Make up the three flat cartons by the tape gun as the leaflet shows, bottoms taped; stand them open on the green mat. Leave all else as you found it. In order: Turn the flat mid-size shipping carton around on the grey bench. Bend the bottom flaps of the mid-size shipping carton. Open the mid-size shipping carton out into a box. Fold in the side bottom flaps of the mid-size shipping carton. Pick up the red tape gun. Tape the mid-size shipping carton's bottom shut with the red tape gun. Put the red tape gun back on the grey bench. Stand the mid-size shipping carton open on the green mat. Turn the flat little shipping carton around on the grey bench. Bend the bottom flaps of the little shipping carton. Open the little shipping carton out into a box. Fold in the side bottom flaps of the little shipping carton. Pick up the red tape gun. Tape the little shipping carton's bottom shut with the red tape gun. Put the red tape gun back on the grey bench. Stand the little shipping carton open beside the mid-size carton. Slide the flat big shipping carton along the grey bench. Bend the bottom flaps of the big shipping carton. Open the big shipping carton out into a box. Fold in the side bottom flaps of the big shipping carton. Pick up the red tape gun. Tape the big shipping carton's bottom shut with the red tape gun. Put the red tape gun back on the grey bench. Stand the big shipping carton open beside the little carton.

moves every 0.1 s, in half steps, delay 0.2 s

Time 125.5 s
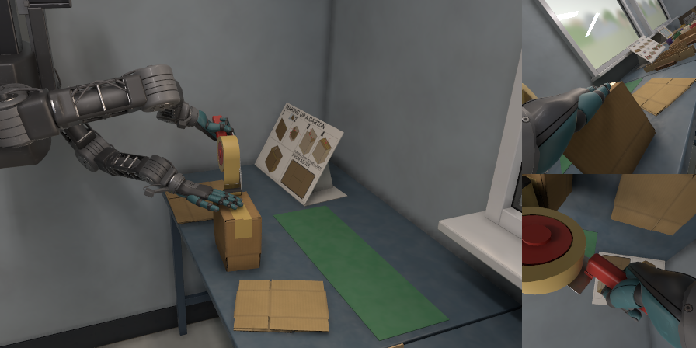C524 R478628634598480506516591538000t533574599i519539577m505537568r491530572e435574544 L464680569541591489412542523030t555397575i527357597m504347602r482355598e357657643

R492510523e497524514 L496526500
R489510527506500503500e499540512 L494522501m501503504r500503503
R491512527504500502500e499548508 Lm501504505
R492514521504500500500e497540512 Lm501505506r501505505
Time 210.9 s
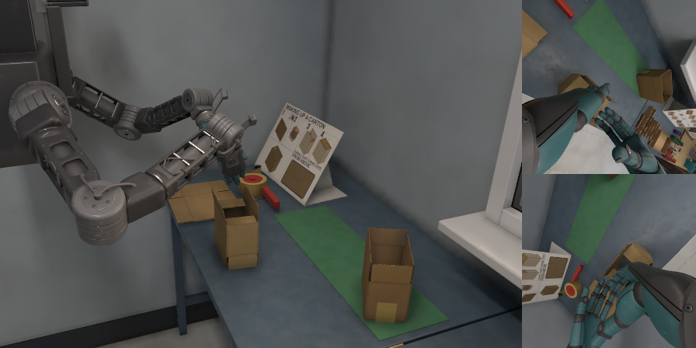C524 R478628570478520595533594488083t515497624i521593625m504598626r487597621e421614461 L477629571524512404460411479030t555396575i527356597m504347602r483358602e385635660

R514502502491496495500i500496500m500489500r500488500 L498510528501524454500
R514504504491496495500t500502498i500497499m500488499r500495500 L496510528503522452500
R513502506493496495500t500508499m500495499r500495500 L496514526503520452500
R513502506493496495500t500510500i500499500m500495500 L496516526503518452500
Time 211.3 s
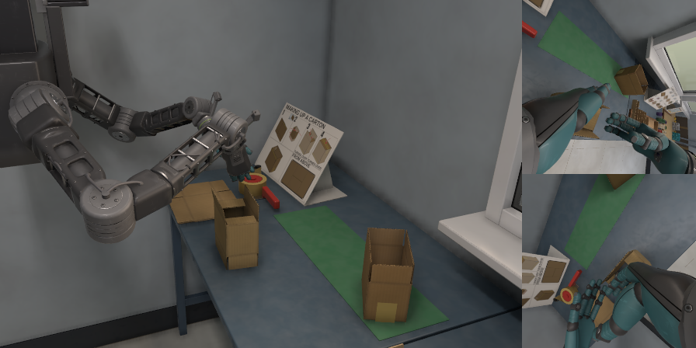C524 R481629571477527593537591482062t515504625i521578626m504585626r487582622e424615464 L475631577508508401430430489030t555396575i527356597m504347602r483358601e379639665

R515504508491496495500t500502500i500498500m500499500 L494516525503516450500
R515504510491496495500t500511499i500492499m500494499 L492518525505514450500
R514504514491494495500t500505500i500501500m499499500 L492522525507514451500
R514504516491492495500t500503500i500501500m499499500 L493526523508512449500
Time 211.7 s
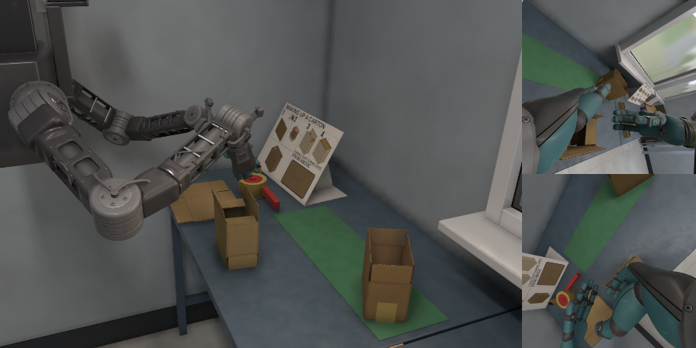C524 R484630572475534591541589478050t515512625i521576625m505577625r487577622e428616468 L474634582498510400409460498030t555396575i527356597m504347602r483358601e373643668

R515506518491492493500i500504501m500502501 L491530523508508449500
R513508522491492493500 L487536522510506449500
R512510528489490492500 L483542520512504449500
R515510537489488492500 L481550519514500449500
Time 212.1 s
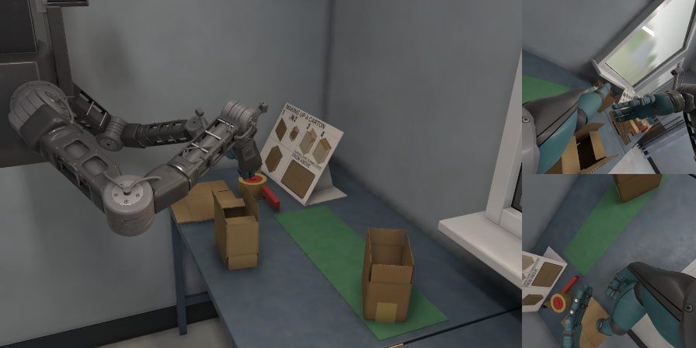C524 R487631575472541587546585475043t515517624i521575625m504575625r487577622e432617473 L472639588494517402400495505030t555396575i527356597m504347602r483358601e367648666

R516514543489484490500t500501500 L479560519516494450500
R513520550488482488500 L473568516519488452500
R512524556486480486500 L465576515522484459500
R511528564486476484500 L459582514527478466500e422530478
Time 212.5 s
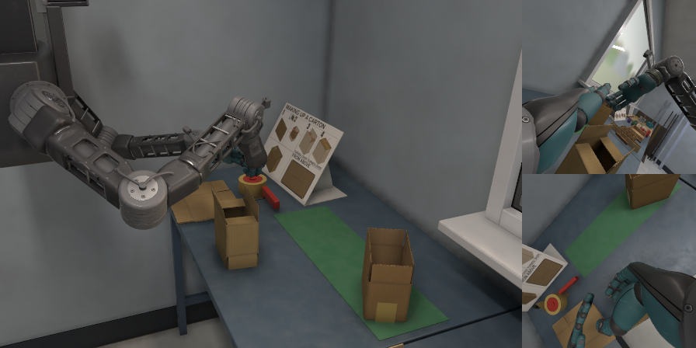C524 R490634582467549580553580473044t515517624i521576626m504576626r487577622e438618482 L468650592503527404405531506030t555396575i527356597m504347602r483358601e358655660

R510534566485472480500 L456584514534472475500e414524491
R508542568485470478500e523494562 L450584513539470485500e412514505
R507542560485474478500 L452572511537472495500e427502528
R507538546487478480500 L460554510532478503500e451490545
